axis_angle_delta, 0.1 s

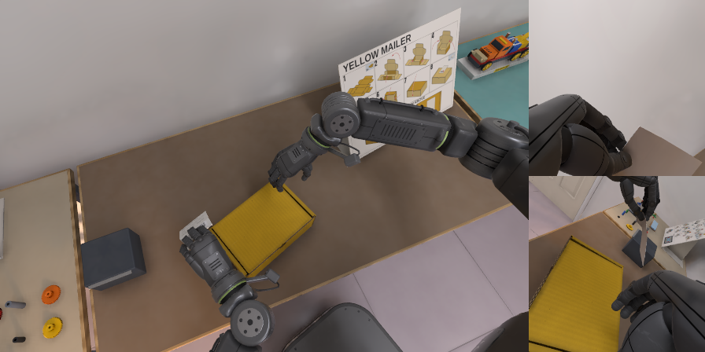R 517 -87 168, -3 1 -100, 23 97 0, 50, tips 13 9 104, 17 71 105, 3 71 105, -10 71 102, -23 73 92. L 524 153 206, 78 10 -62, -63 5 -78, 0, tips 13 -35 104, 17 -45 105, 4 -42 105, -11 -39 101, -23 -40 92. Base. Camera 296 134 793, 39 -25 -89, -59 -81 -3

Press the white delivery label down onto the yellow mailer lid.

right position: 0.0 0.0 0.0; thumb: 0.0 0.0 0.0; index: 0.0 0.0 0.0; middle: 0.0 0.0 0.0; ring: 0.0 0.0 0.0; little: 0.0 0.0 0.1
left position: -3.3 -5.0 -0.9; rotation: -0.03 -0.59 0.81 3.7; thumb: 0.0 -1.0 -0.3; index: 0.0 0.6 -0.3; middle: 0.1 0.6 -0.3; ring: 0.0 0.0 0.0; little: 0.0 0.0 0.0
base: 0.0 0.0 0.0
